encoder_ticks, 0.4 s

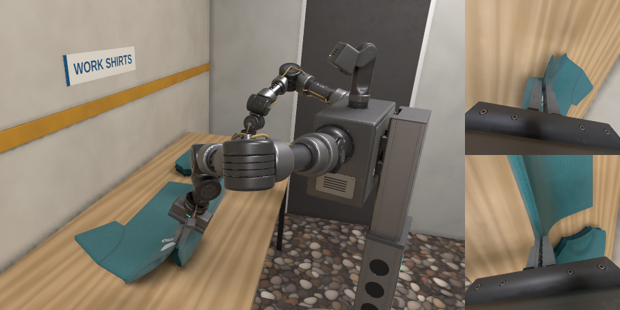R joints 108 15 -116 109 -58 -12 -104, 559 -86 148, 38 12 -92, 88 26 39, 4. L joints -5 103 -7 133 -60 -18 57, 382 516 148, 38 11 -92, 88 25 39, 5. Torso joints 720. Base. Camera -197 1205 749, 48 -80 -35, -85 -52 3
3281,2218,725,3288,1385,1907,863,4,1996,3225,1964,3565,1365,1843,2702,5,720,0,0,2048

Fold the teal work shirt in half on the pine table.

3263,2224,715,3337,1386,1842,894,1,2074,3210,1842,3601,1396,1773,2692,7,720,0,0,2048
